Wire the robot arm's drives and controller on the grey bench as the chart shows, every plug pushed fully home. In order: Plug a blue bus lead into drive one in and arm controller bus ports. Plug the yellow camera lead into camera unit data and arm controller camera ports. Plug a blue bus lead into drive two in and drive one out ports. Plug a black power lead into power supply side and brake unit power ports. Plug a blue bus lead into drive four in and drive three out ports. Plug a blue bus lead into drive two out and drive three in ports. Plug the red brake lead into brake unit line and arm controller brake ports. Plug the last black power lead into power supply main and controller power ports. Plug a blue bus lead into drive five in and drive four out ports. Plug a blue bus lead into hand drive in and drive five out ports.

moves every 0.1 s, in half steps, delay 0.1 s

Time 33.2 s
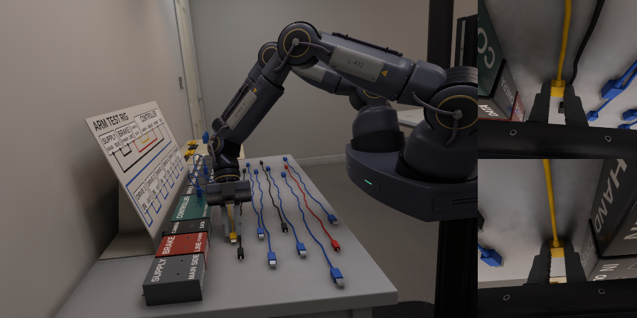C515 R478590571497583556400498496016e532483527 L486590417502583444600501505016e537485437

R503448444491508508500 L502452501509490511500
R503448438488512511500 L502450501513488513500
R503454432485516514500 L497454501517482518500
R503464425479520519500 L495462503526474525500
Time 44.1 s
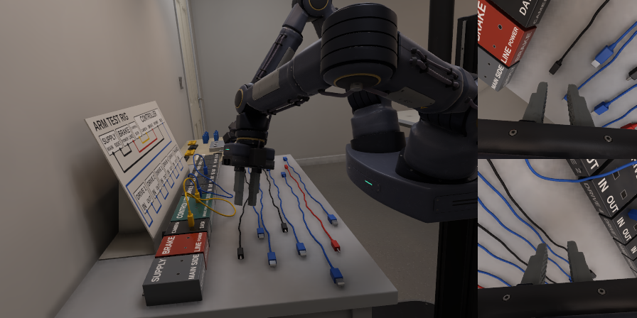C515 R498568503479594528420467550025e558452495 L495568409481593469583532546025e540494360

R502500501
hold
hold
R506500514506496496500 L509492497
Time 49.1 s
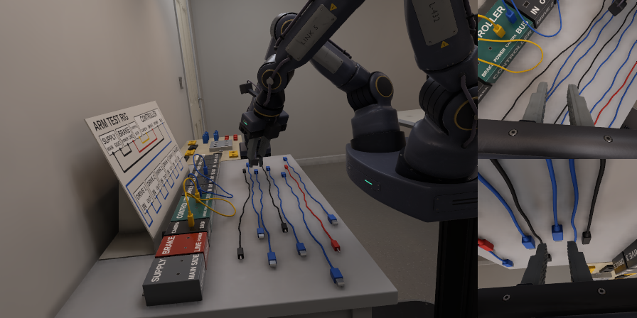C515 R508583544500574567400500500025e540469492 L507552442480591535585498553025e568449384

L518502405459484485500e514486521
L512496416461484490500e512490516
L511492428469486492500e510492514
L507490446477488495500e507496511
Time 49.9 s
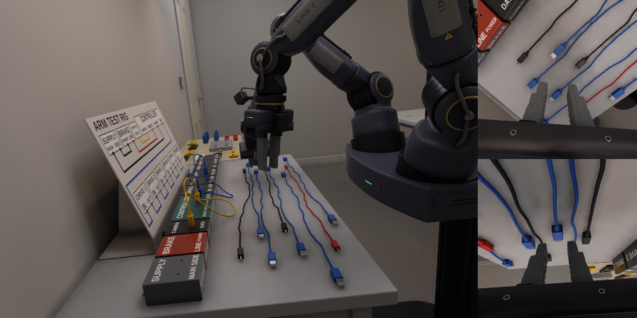C515 R508583544500574567400500500025e540469492 L510551416489599496575511565025e572446388

L502500501498500499500
L502506494494504498500
L502512488491508495500
L501524477484516491500
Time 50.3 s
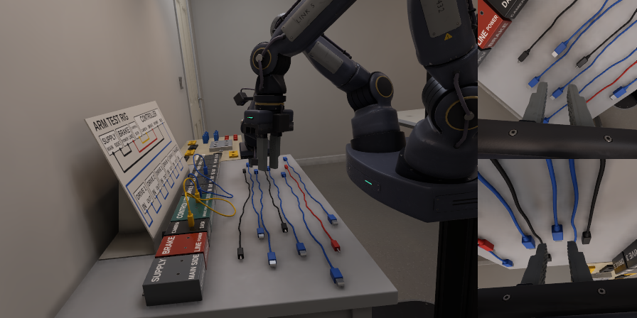C515 R508583544500574567400500500025e540469492 L510551416490599493576512563025e571446389

L498534468475522488500
L495540463469526486500
L496540461469528484500
L496540461469528484500
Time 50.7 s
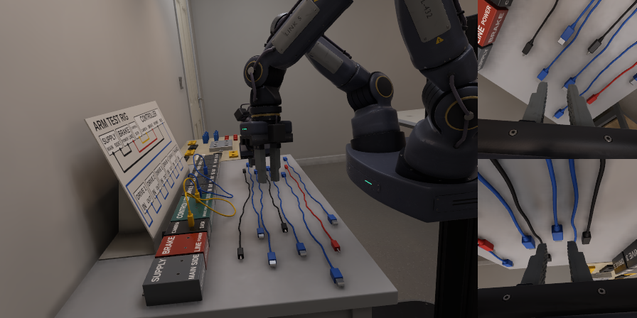C515 R508583544500574567400500500025e540469492 L509559409497597477587514548025e562451394

L495542458468528483500
L496542461468530483500
L494542460468530483500
L495542465469528484500
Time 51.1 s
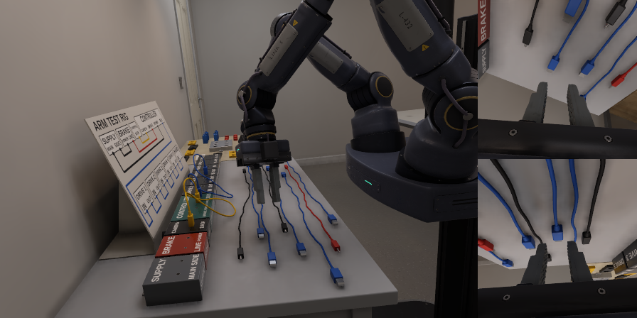C515 R508583544500574567400500500025e540469492 L508567401502590456596511526025e552457402

L497546472471526484500
L498552480473524487500
L499554489476522488500
L502544494482516492500
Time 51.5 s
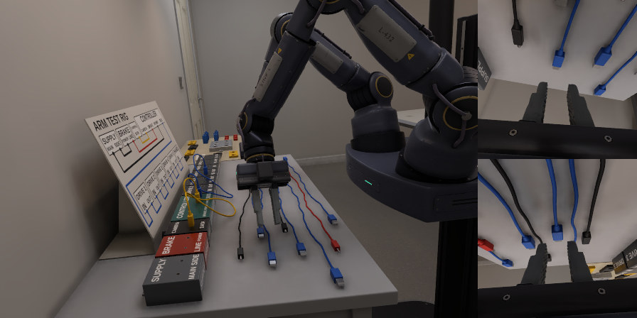C515 R508583544500574567400500500025e540469492 L507578395501579439600504507025e542467411

L501528496487512494500
L503514499
hold
hold
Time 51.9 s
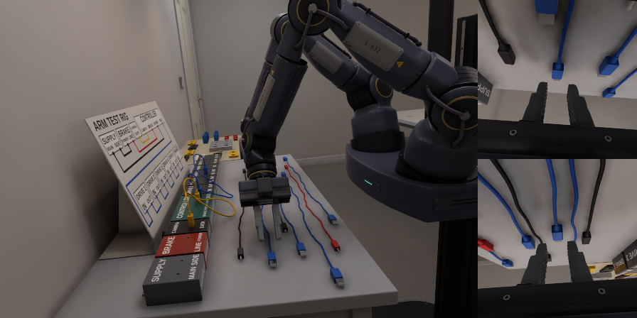C515 R508583544500574567400500500025e540469492 L507583395500574433600500500025e540471415

hold
R501504509 L501504492
R501510517 L500512485
R501518523498502499500 L502522482
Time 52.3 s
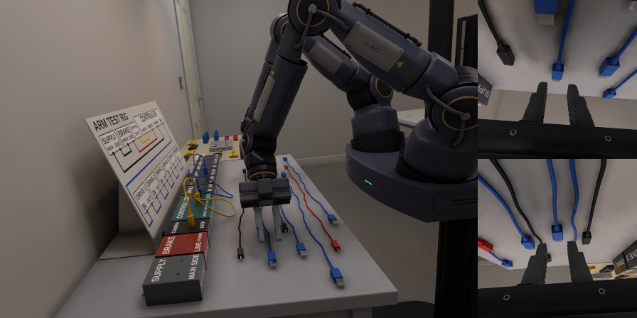C515 R508584545500574567400500500025e539470493 L507584393500574433600500500025e539471415

R500524521 L501526484
R501528515 L502528488
R502528507 L502526494
R502522501 L503520499
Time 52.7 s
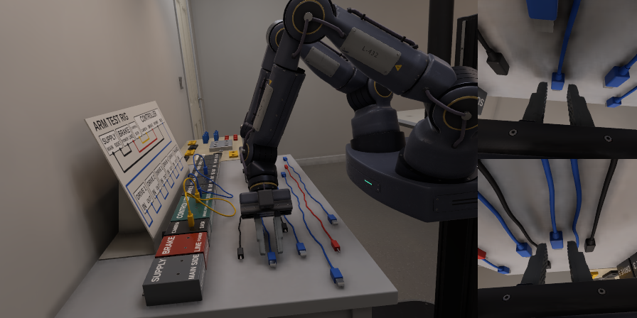C515 R508590548501575567400501501025e535474494 L507590391500574433600500500025e536475415

R503512499 L502512501
R503504499 L502506501
L500502500502498501500
hold
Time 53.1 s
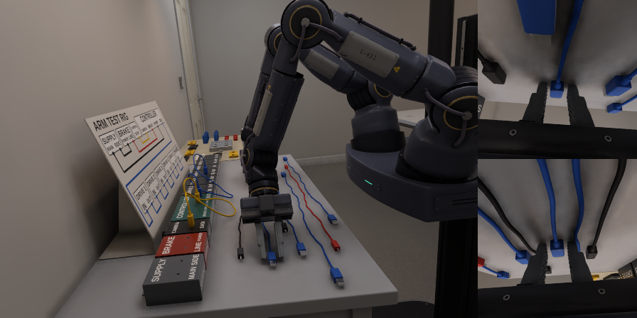C515 R508591549501574567400500501025e534476493 L507591391500574433600500500025e536477415

R503504499500500500475 L500502500502500501475
hold
hold
hold
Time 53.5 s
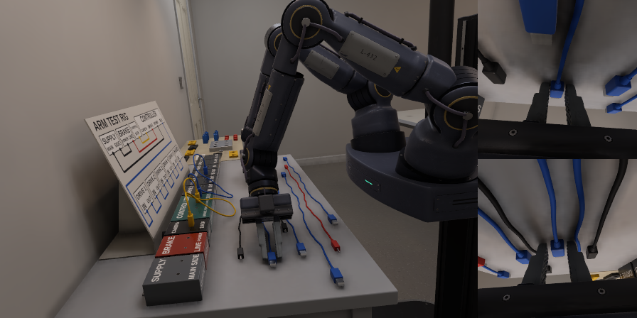C515 R508591548501574567400500501015e534476493 L507591391500575433600500500015e536476415

R500504500
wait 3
R496494499497500501500 L498494508501498503500
R492482498495502503500 L494482517503496505500
R489462496492506506500 L490462532506494508500
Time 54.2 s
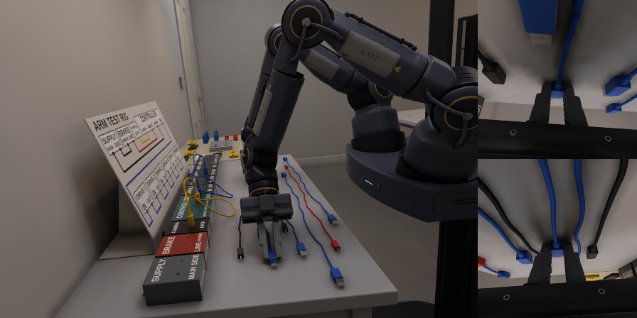C515 R507590548501575567400500501015e535474494 L506591392500575434600501501015e536476415

R487448496490510511500 L486446544510490509500
R482446492484516516500 L483444553515486513500
R478450489479522520500 L479450558519480519500
R475456488472528527500 L477458564526476525500
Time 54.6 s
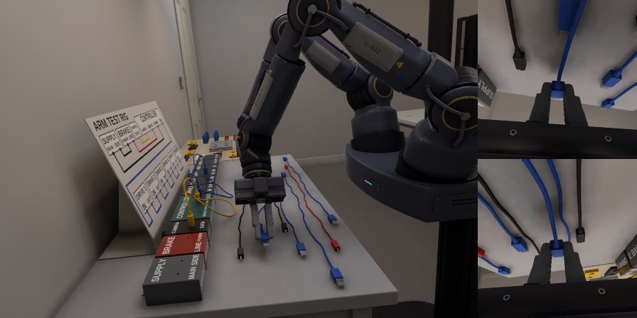C515 R504581547500580559401492511015e542464503 L503581401499580440599508509015e542468414

R475466488468532534500 L477464566528470530500
R473470487463536536500 L476468568532468531500
R473470487463538536500 L475470570532468531500
R473470487463538536500 L474470567531468533500
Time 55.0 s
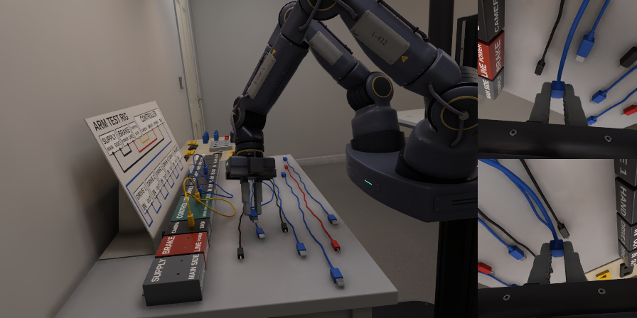C515 R498574545491591540410475537015e551457514 L498574415492589456591524533015e547462412

R471468484462538538500 L474468569533468534500
R471468486462536538500 L474468567533468534500
R471466486462536538500 L472468567533468534500
R470466488463536536500 L472468567533468534500
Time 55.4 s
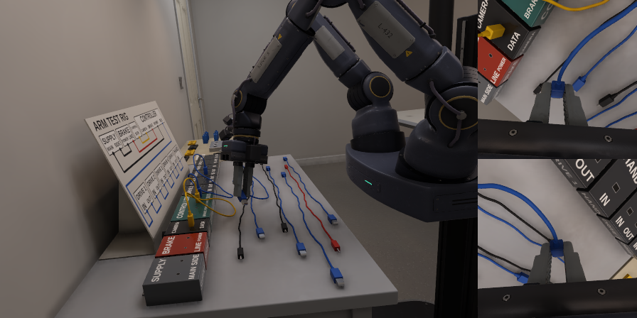C515 R492568542474594520432467566015e559453524 L492568429478594474574533559015e552457413

R468466488461536536500 L471468570533468534500
R466474487464534535500 L467474576533466534500
R464480488466532533500 L462480585535466534500
R460486487469530532500 L460486592536464537500
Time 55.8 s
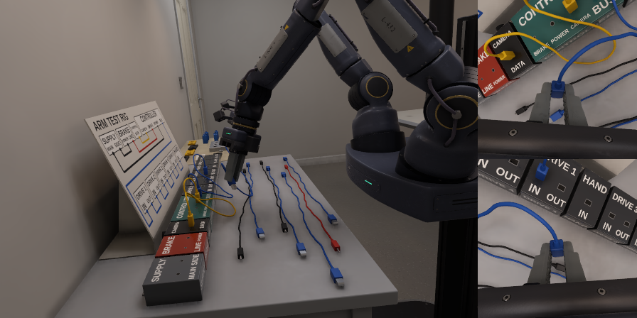C515 R485563539454589505460474588015e564452532 L485562445460591489549531582015e557455421

R458490487471528531500 L459492600536464537500
R458494487472528529500 L457494602536464537500
R458494488472528527500 L456494597536464537500
R457500490475524526500 L457498589533466536500
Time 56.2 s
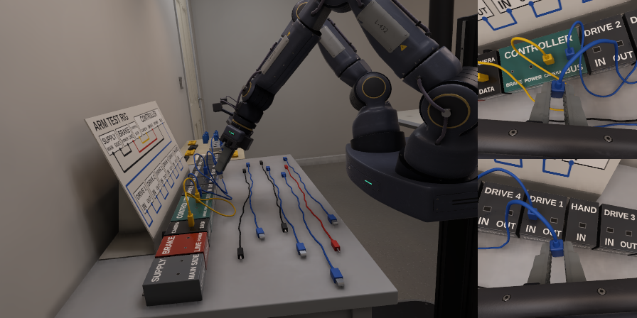C515 R476561537437578499483487598015e563456539 L476561465440580498519517597015e563461444

R457508490478522522500 L458508579528470532500
R458524493484514516500 L458524552520480521500
R461538492493508508500 L458538526513490513500
R464546495 L462546507
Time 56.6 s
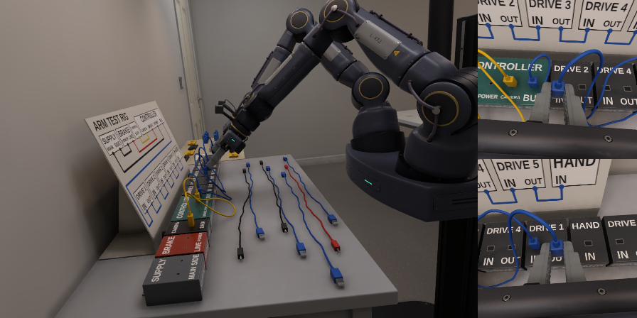C515 R467565536427568498497500600015e556464543 L467564479426568499499501600015e568475463

R470540495499500502500 L469542498
R482526498 L480528496
R490516499 L490516497
L497506497
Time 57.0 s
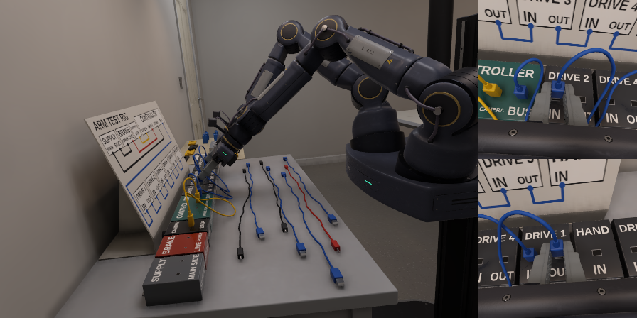C515 R461572536426567498498500600015e550470544 L461571480426567499499500600015e564482466

hold
hold
L503498499
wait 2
R501498496 L503498497
R502498494
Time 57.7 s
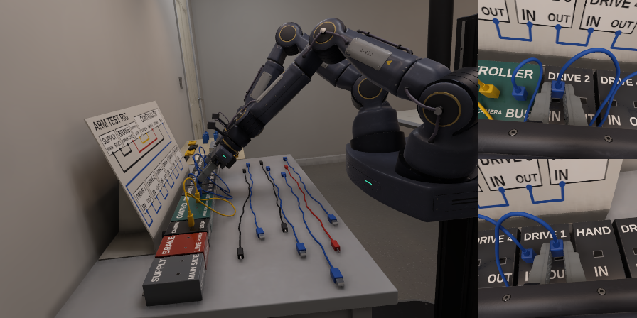C515 R460573536426567498498500600015e550470544 L461572480426567499499500600015e563482465

hold
hold
hold
R500500500 L501502498
R500506500502502501500 L501508498
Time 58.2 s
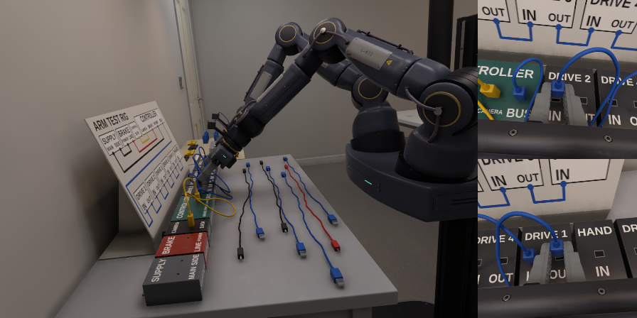C515 R460573535426567498498500600015e550470544 L461572480426567499499500600015e563482466

R502512501 L501514498500498500500
R503514499 L501516498
R502514501 L503516499
R503512499 L503514499
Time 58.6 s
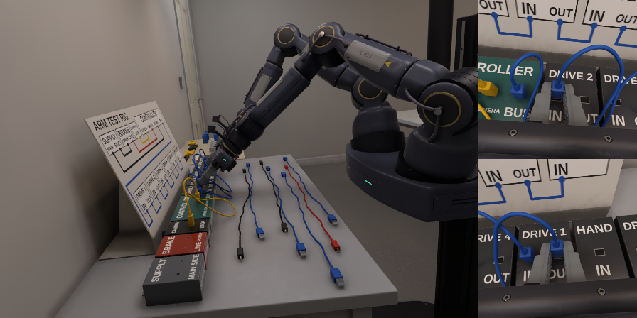C515 R460576536426567499499500600015e548472543 L461576480426567499498500600015e563485467

R503508499 L503510499
R501508498 L501510498
R501508498 L501508498
hold
